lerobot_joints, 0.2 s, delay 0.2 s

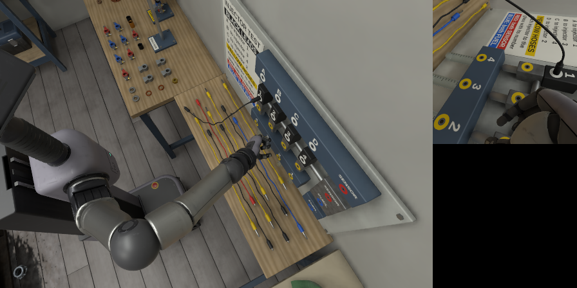R joints 150 39 12 107 -1 5 -105, 600 -213 1054, 67 -30 -68, 46 89 6, 9, tips 12 24 104, 13 55 105, 6 37 61, -8 34 55. Torso joints 777. Base. Camera 375 -426 1819, 10 38 -92, 89 -45 -8
{"j1.pos": 149.7, "j2.pos": 39.4, "j3.pos": 12.1, "j4.pos": 106.8, "j5.pos": -0.9, "j6.pos": 4.6, "j7.pos": -105.5, "grip.pos": 12, "thumb_x.pos": 12.5, "thumb_y.pos": 24.2, "thumb_z.pos": 104.5, "index_x.pos": 12.9, "index_y.pos": 55.2, "index_z.pos": 105.3, "middle_x.pos": 5.6, "middle_y.pos": 37.0, "middle_z.pos": 61.2, "ring_x.pos": -8.4, "ring_y.pos": 33.9, "ring_z.pos": 55.5, "t1.pos": 777.5, "forward.pos": 0.0, "left.pos": 0.0, "turn_left.pos": 0.0}

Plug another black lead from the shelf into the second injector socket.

{"j1.pos": 140.7, "j2.pos": 43.6, "j3.pos": 10.5, "j4.pos": 111.2, "j5.pos": 4.4, "j6.pos": 28.7, "j7.pos": -105.6, "grip.pos": 12, "thumb_x.pos": 12.3, "thumb_y.pos": 24.3, "thumb_z.pos": 104.5, "index_x.pos": 12.9, "index_y.pos": 54.9, "index_z.pos": 105.2, "middle_x.pos": 5.6, "middle_y.pos": 37.0, "middle_z.pos": 61.7, "ring_x.pos": -8.4, "ring_y.pos": 34.0, "ring_z.pos": 55.0, "t1.pos": 776.5, "forward.pos": 0.0, "left.pos": 0.0, "turn_left.pos": 0.0}
